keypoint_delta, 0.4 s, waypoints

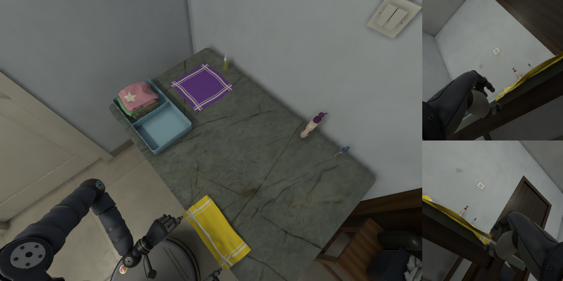R 4 864 -134, 68 44 58, 34 -90 29, 18, tips 15 23 124, 15 70 126, 6 43 74, -10 40 66, -21 39 60. L -153 867 48, 68 45 58, -34 89 -29, 18, tips 15 -24 125, 16 -70 126, 6 -43 74, -10 -40 66, -22 -39 59. Base. Camera 876, -2 90 44, 100 2 0

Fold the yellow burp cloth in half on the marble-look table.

R497520498507489505505479503i500500500m500500500r500500500l501500500 L497521498509483507503489501t500499499i500500500m500500500r500500499l500500499 B501500500
